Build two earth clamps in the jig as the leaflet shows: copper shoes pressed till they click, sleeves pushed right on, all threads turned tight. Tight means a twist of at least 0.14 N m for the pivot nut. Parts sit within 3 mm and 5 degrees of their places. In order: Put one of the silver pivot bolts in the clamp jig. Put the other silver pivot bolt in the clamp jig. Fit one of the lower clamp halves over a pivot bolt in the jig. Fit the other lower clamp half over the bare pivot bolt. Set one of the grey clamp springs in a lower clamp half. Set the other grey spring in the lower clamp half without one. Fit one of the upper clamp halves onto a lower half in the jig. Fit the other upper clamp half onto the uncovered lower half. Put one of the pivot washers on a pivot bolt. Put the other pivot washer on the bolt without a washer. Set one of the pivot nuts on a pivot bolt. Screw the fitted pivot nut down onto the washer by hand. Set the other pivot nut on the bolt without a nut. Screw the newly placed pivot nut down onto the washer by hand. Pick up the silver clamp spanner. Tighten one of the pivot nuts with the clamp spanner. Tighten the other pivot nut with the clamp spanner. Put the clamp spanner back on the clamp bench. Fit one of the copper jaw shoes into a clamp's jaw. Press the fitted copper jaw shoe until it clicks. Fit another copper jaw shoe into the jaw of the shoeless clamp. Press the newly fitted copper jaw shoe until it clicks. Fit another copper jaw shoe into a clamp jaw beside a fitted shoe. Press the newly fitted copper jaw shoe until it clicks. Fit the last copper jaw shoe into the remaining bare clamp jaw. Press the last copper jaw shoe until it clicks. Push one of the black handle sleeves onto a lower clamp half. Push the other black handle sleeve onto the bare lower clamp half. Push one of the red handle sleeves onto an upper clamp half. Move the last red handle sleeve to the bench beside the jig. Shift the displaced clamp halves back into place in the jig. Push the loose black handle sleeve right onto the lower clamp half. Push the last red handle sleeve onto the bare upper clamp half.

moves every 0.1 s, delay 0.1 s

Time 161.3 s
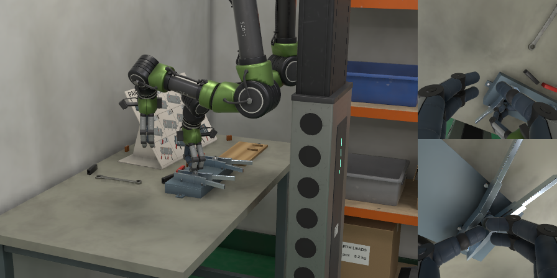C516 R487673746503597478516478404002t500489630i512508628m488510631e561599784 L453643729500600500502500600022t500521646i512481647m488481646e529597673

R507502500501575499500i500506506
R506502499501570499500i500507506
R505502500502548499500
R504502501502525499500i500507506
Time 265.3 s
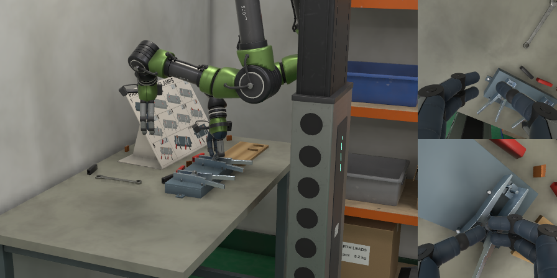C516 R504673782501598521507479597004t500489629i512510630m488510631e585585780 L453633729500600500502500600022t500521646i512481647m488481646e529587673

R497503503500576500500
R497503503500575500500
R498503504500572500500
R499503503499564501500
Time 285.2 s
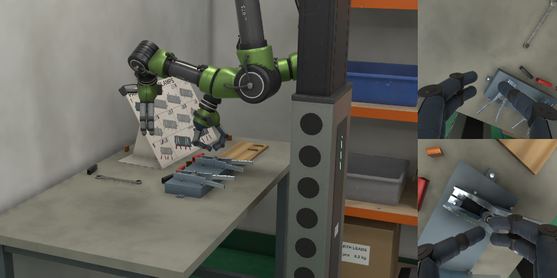C516 R503668783520598505595479523004t500489629i512510631m488510631e590583781 L453633729500600500502500600061t500540651i512462652m488462652e529587673

Lt500539497i500460496m500461497
Lt500528495i500472495m500471495
Lm500484496
Li500494498
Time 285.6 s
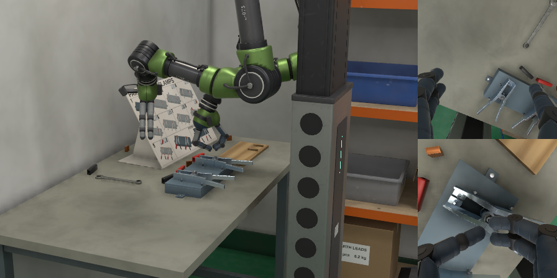C516 R503668783520598505595479523004t500489629i512510631m488510631e590583781 L453633729500600500502500600126t500574646i512427647m488428648e529587673

hold
R498497500 L500500501500502500500t500493500i500507500m500506500
R493489500500500502500 L498500503500508500500t500488500i500512500m500512500
R483479500499500505500 L496500507500517501500i500511500m500511500
R470467500498500509500 L493501511501526503500t500491499i500510499m500510499
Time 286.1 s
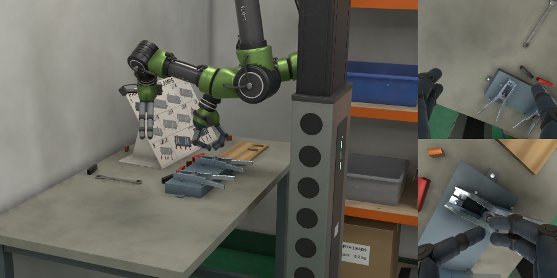C516 R501666783519598505595480523004t500489629i512510631m488510631e590583781 L452633729500600500507500600114t500566646i512435647m488436647e527587674

R459457500497500512500 L490502514501534505500t500490499i500510499m500511499
R454450500497500513500 L489503516501540506500t500490500i500511500m500511500
R459447500497500511500 L488504518501544508500t500489500i500512500m500512500
R472446500498500508500 L488506519502546509500t500488499i500512497m500513496
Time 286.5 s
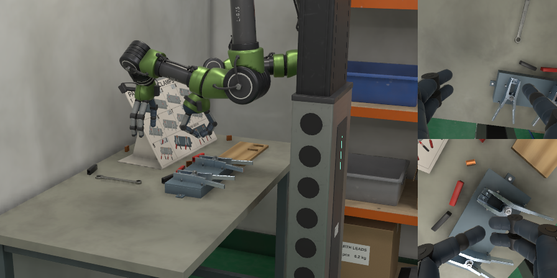C516 R487651784506600502597494524004t500489629i512510631m488510631e586584780 L449634734494600502546501589090t500555646i512448647m488448646e519589678

R485450499 L488509520502547511500t500489496i500512493m500512492
R495459499499500502500 L488513519501547513500t500488490i500513487m500513485
R499471499 L488516520500547515500t500487485i500512487m500512488
R501484500 L488518519499547516500t500488488i500511491m500511492
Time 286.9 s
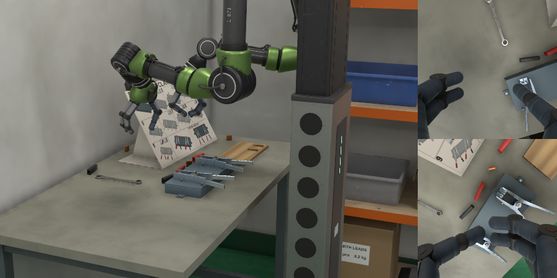C516 R481635784500600501597500524004t500489629i512510631m488510631e584585780 L444637741484598510585509552057t500540639i512465637m488466636e511589682

L487518519498547516500t500489493i500510496m500510497
L487518519496547516500t500490497i500509498m500511499
L486518519494548515500t500489499i500508500m500505500
L486517519493548515500t500494500i500505500m500505500
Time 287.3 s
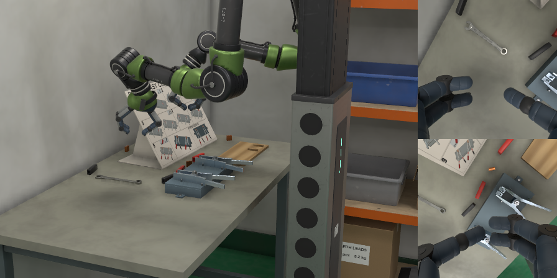C516 R481633784500600501597500524004t500489629i512510631m488510631e584585780 L439644748474594519596527499032t500526630i512476631m488478631e505589686

L487516519491548513500t500495500i500505500m500504500
L487515519489548511500t500498499i500502499m500502499
L487513519486548509500t500491495i500507497m500507497
L486511519484547506500t500498499i500502499m500501499
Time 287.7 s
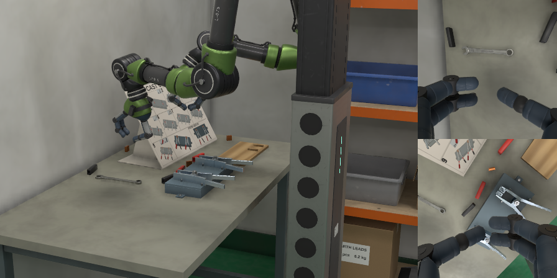C516 R481633784500600501597500524004t500489629i512510631m488510631e584585780 L434650756473593525570537439019t500518628i512482630m488482630e499587693

L487508519482547503500t500493497i500506498m500505498
L487506519481547499500t500503503i500499502m500499502
L488505519480546496500
L488504518481546494500
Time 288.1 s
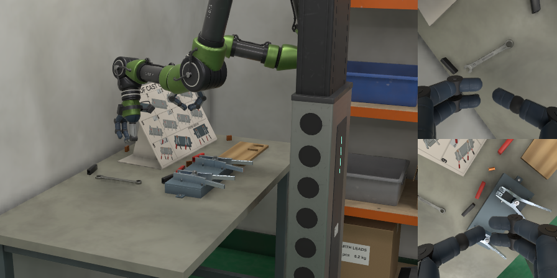C516 R481633784500600501597500524004t500489629i512510631m488510631e584585780 L430653761482597518532523408014t500516628i512485630m488485630e490583706

L489504518482544493500
L490504517485542493500i500499500
L491504514488537494500
L493504511492530495500
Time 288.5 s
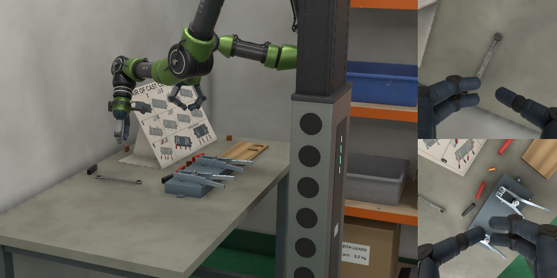C516 R481633784500600501597500524004t500489629i512510631m488510631e584585780 L426655768496600504482503402018t500518630i512483631m488484631e483577718

L495503507495522497500
L498501504
L500500501499506500500
hold
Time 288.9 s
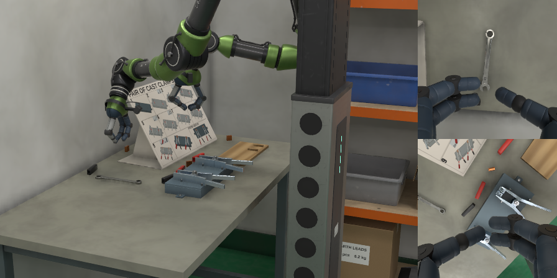C516 R481633784500600500597500524004t500489629i512510631m488510631e584585780 L424656770500600498459498409018t500518630i512483631m488484631e482575721

hold
hold
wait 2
R501503499 L501503499
R501509499e500509500 L501509499e499508501
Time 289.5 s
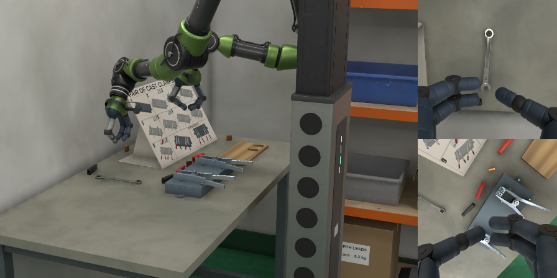C516 R481633784500600500597500524004t500489629i512510631m488510631e584585780 L424656770499600498458498409018t500518630i512483631m488484631e482575721

R501518499e500518500 L500518499e499517501
R501527499e499525500 L500526500e498524501
R501531499e500527500 L500531500e498525502
R500530499e500527500 L501529500e498525502
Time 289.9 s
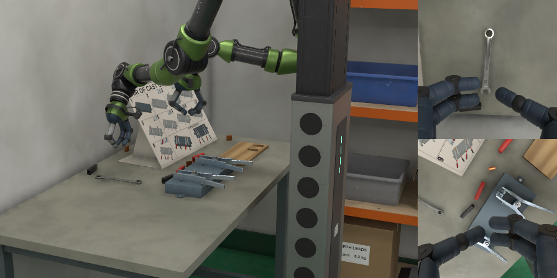C516 R482640784500600500597500524004t500489629i512510631m488510631e584592780 L424663770499600498458498409018t500518630i512483631m488484631e481581722

R500528499e499526500 L501528499e499525501
R501525499e499526500 L501524499e500526500
R501525499e499526500 L501525499e499526500
R501525499e499527500 L501525499e499526500
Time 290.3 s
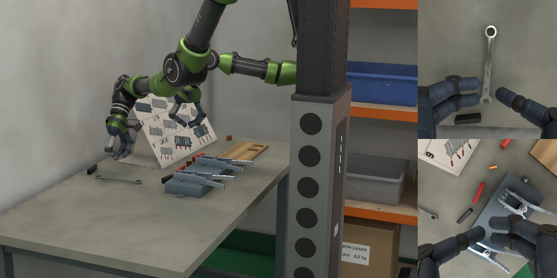C516 R482651784500600500597500524004t500489629i512510631m488510631e584601780 L424674770499600498458498409018t500518630i512483631m488484631e481590722

R501524499e499527500 L501524499e500526500
R500518499e499527500 L500518499e501528498
R500510499 L500510499
hold
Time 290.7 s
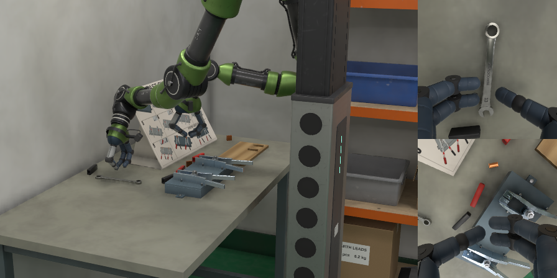C516 R482657784500600500597500524004t500489629i512510631m488510631e584609780 L424680770499600498458498409018t500518630i512483631m488484631e482599721

R501500499
hold
L501500499
hold
hold
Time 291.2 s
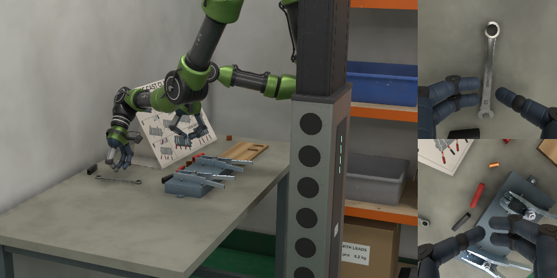C516 R482658784500600500597500524004t500489629i512510631m488510631e584610780 L424681770499600498458498409018t500518630i512483631m488484631e482599721

L501505499500499500500
L501509498
L500514498501498500500
L500516498
L500517499
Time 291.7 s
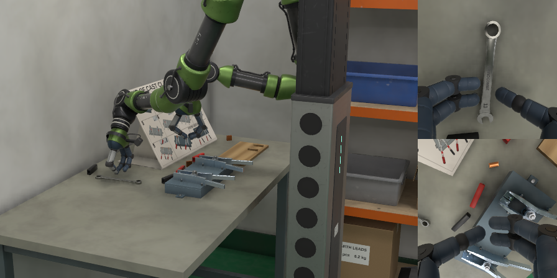C516 R482658784500600500597500524004t500489629i512510631m488510631e584610780 L424685770499600498460498409018t500518630i512483631m488484631e480598723

L501515499
L501512499
L501508499
hold
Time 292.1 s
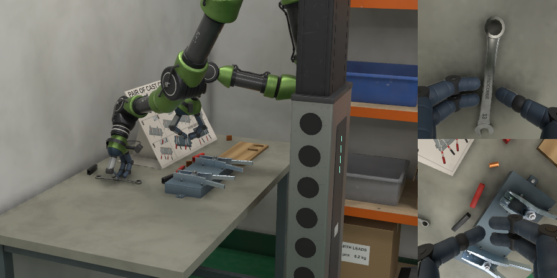C516 R482658784500600500597500524004t500489629i512510631m488510631e584610780 L424689770500600499460499408018t500518630i512483631m488484631e479597725

hold
L501501499
hold
Lt500496500i500504500m500504500
Li500505500m500505500
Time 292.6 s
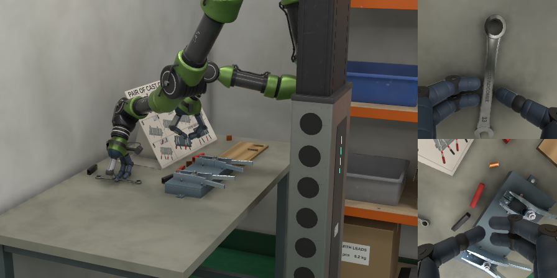C516 R482658784500600500597500524004t500489629i512510631m488510631e584610780 L424690770499600499460498408018t500518629i512483631m488484631e479596725

Lt500496501i500505500m500505500
Lt500496501i500505500m500505500
Lt500496501i500505500m500505500
Lt500501500i500503499m500500499
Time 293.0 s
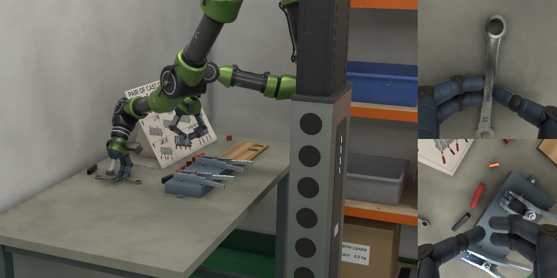C516 R482658784500600500597500524004t500489629i512510631m488510631e584610780 L424690770499600499460498408008t500514629i512488631m488489631e479596725

Lt500497498i500502498m500503498
Lt500495498i500503498m500504498
hold
L501500499t500496499
L501500499
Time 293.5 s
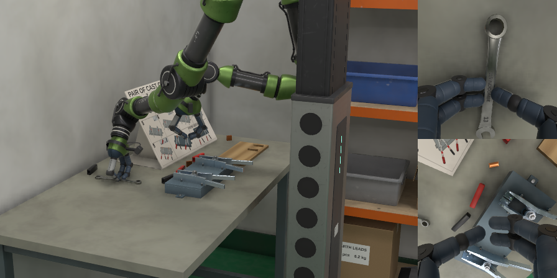C516 R482658784500600500597500524004t500489629i512510631m488510631e584610780 L424690770499600499460499408006t500513629i512490630m488490631e479596725

L501499499
hold
L501499499
L501499499
L501498499t500497498i500503498m500504498
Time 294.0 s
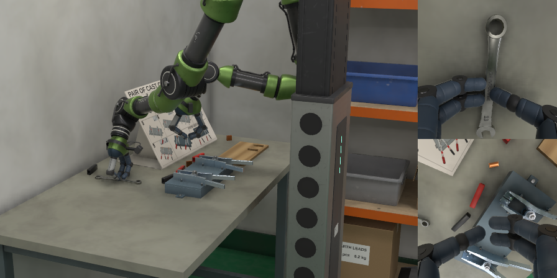C516 R482658784500600500597500524004t500489629i512510631m488510631e584610780 L424689770499600499460499408004t500512629i512490630m488490631e479596725

hold
L501497499t500495498i500504498
L501497499
L501497499t500494497i500505498m500505497
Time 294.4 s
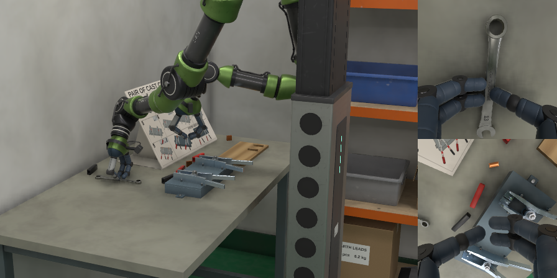C516 R482658784500600500597500524004t500489629i512510631m488510631e584610780 L424689770499600499460499408004t500511629i512490630m488490631e479597724

L501497499
L501495499t500493495i500506497m500507496
L500493499
L500490499
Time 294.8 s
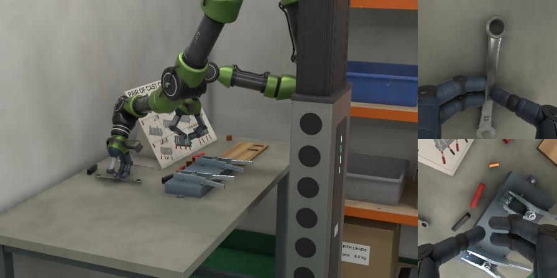C516 R482658784500600500597500524004t500489629i512510631m488510631e584610780 L424688770499600499460499408004t500511629i512490631m488490631e480598724

L501488499t500491495i500507497m500508496
L501487499
L501488499t500490494i500508496
L501491499t500489493m500509495
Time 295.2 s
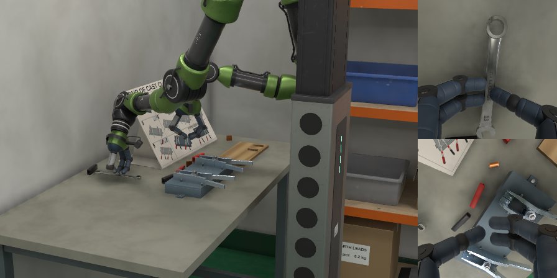C516 R482658784500600500597500524004t500489629i512510631m488510631e584610780 L424684770499600499460499408004t500512629i512490631m488490631e481599722

Li500509495
hold
Lt500488492i500510494m500510494
hold
Lt500487491m500511494
R501500503500501500500 L501495499501497501500
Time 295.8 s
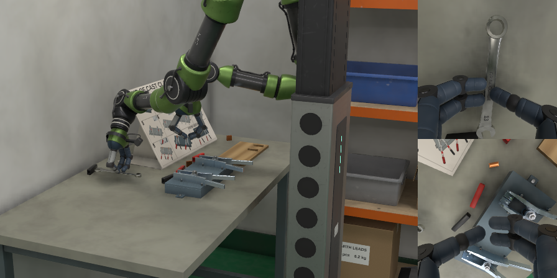C516 R482658784500600500597500524004t500489629i512510631m488510631e584610780 L424683770499600499460499408004t500512629i512491631m488490631e481599722

R502500509500504500500 L502486497504493504500t500486490i500511493m500512493
R503500521500508500500 L506478494507486505500
R504499533500513500500 L510474490509478506500
R505499538500515501500 L512479488511471506500t500485489i500512492m500513492
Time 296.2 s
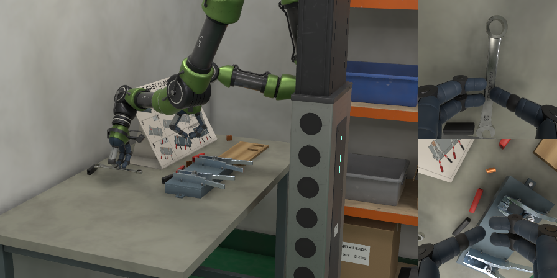C516 R482658790500600500599500516004t500489629i512510631m488510631e584610777 L425677769494600505473503404004t500512629i512491631m488490631e485603716

R504499533500513501500 L513489487513468505500
R503499522501509500500 L513498486514467504500t500484488i500513492
R502499511 L513503486515467503500
L513504487515466502500t500483487i500514491m500514491
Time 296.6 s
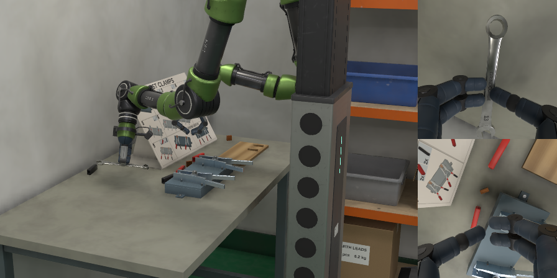C516 R483658799500600500600500504004t500489629i512510631m488510631e583610774 L429675765485597517510519402004t500512629i512491631m488490631e491608706

R501500501 L514504487515466500500
L514503487514466498500
L514502487513466496500t500482486i500515491m500515490
L514501487512466494500
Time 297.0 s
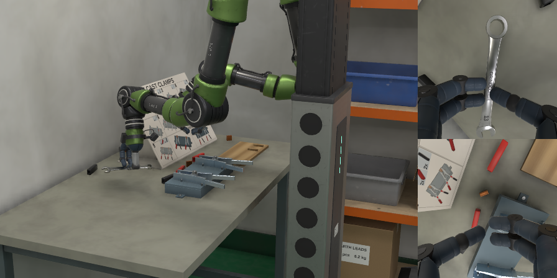C516 R483658799500600500600500503004t500489629i512510631m488510631e583610774 L434676761477594525548533419004t500512629i512491631m488490631e497611698

L514500487511465493500t500481485i500516490m500516490
L514499487510465492500
L514498487509465490500t500480484i500516489m500517489
R501499499 L514497487507465489500
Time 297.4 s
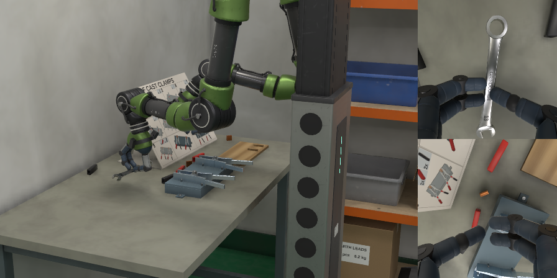C516 R483658799500600500600500503004t500489629i512510631m488510631e583610774 L438676757475593527579536450004t500512629i512491631m488490631e501613692

L515497487506465488500t500479483i500517489
L515496488505465488500
L514496487504464488500t500479482i500518488m500518488
L514495487503464487500
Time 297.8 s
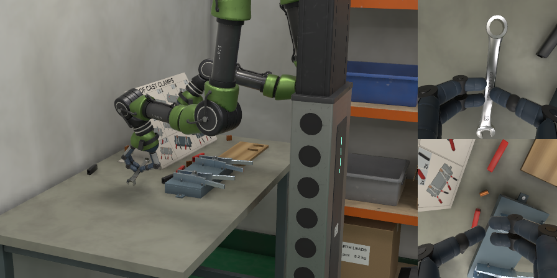C516 R483658799500600500600500503004t500489629i512510631m488510631e583610774 L443675752479595522597523494004t500512629i512491631m488490631e505613687

L514495487502464488500
L515495488502464488500
L514495488501464489500
L515495487501463489500
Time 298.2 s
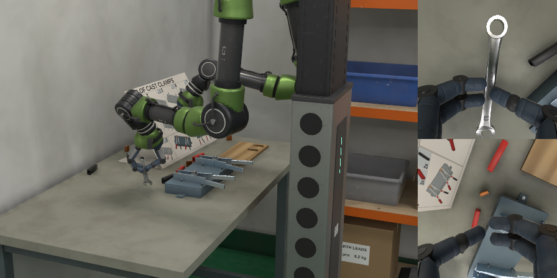C516 R483658799500600500600500503004t500489629i512510631m488510631e583610774 L448673747484598515593509536004t500511629i512491631m488490631e510614683

L514495487500463489500
L515496487500463490500
L514496488499463491500
L515497488499463492500
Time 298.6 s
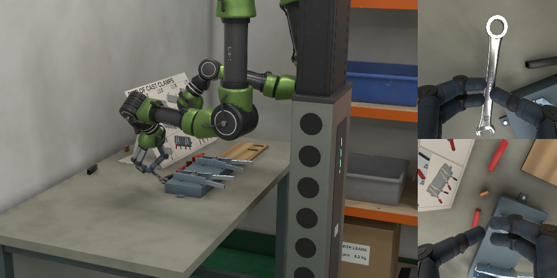C516 R483658799500600500600500503004t500489629i512510631m488510631e583610774 L452672743490599509573501569004t500511629i512491631m488490631e517613678

L515497488499463493500
L515497488499463494500
L515497489499463495500
L515498489500463496500
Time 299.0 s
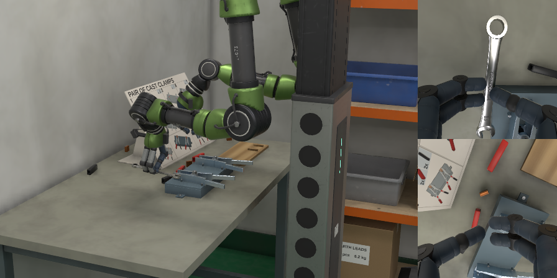C516 R483658799500600500600500503004t500489629i512510631m488510631e583610774 L457671739495600504536498593004t500511629i512491631m488490631e525612673

L515499490500463496500
L515500489500463497500
L515501490501463498500
L514501490501465498500
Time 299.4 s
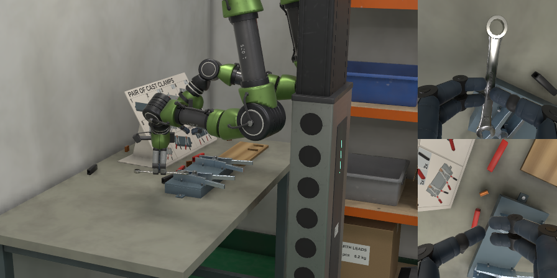C516 R483658799500600500600500503004t500489629i512510631m488510631e583610774 L462672735498600503488497599004t500511629i512491631m488490631e534610665

L513501490502468499500
L510502492502475499500
L507504495501484500500
L504505497500492500500
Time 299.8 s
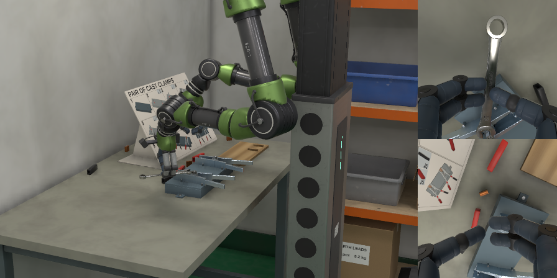C516 R484658799500600500600500503004t500489629i512510631m488510631e583610774 L465672733498600504462496592004t500511629i512491631m488490631e538607659

hold
L501502500500499500500
hold
hold
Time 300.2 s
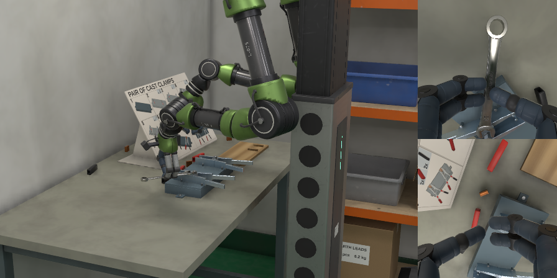C516 R484658799500600500600500503004t500489629i512510631m488510631e583610774 L466673733498600504459496591004t500511629i512491631m488490631e538607658

hold
L501500500500499500500
L502500500499499499500
L503501500499498499500
L503501501
L504501502499499500500
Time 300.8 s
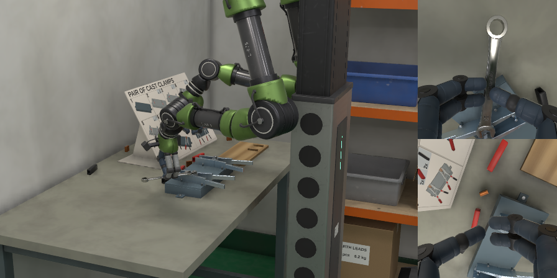C516 R484658799500600500600500503004t500489629i512510631m488510631e583610774 L466674733499600503458497591004t500511629i512491631m488490631e538607658

L505500503
L505499504
L506499504
L506499504
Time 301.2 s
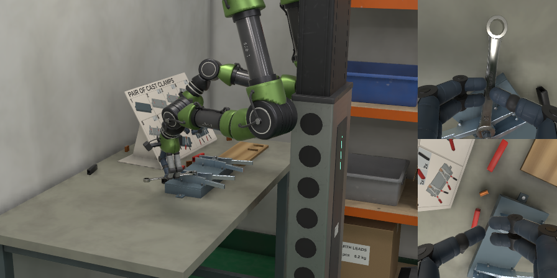C516 R483658799500600500600500503004t500489629i512510631m488510631e583610774 L468674734498600502458498591004t500511629i512490631m488490631e537607657

L506500504
L506500504
L506501504
hold
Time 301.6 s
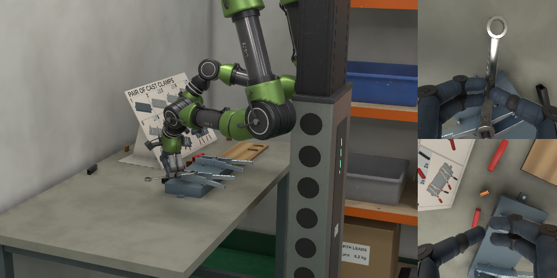C516 R483658799500600501600500503004t500489629i512510631m488510631e583610774 L468674734498600502458498591004t500511629i512491631m488490631e536607656

hold
hold
Lt500483487i500509495m500519487
Lt500489493i500509497m500512494
